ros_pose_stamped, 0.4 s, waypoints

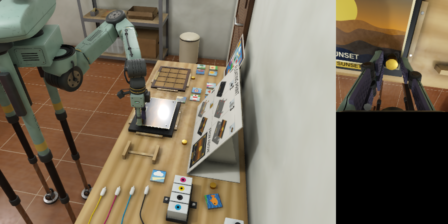R 522 -79 57, 0 0 -100, -13 -99 0, 30. Base. Camera 562 -920 757, 7 78 -62, 100 -9 1
pose: {position: {x: 0.5221, y: -0.0787, z: 0.0567}, orientation: {x: -0.998, y: 0.064, z: 0.001, w: 0.001}}
gripper: {position: 0.0302}
base: {forward: 0.0000, left: 0.0000, turn_left: 0.000}

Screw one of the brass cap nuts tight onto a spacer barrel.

pose: {position: {x: 0.5229, y: -0.0790, z: 0.0577}, orientation: {x: -0.911, y: -0.413, z: 0.001, w: 0.000}}
base: {forward: 0.0001, left: 0.0000, turn_left: 0.000}
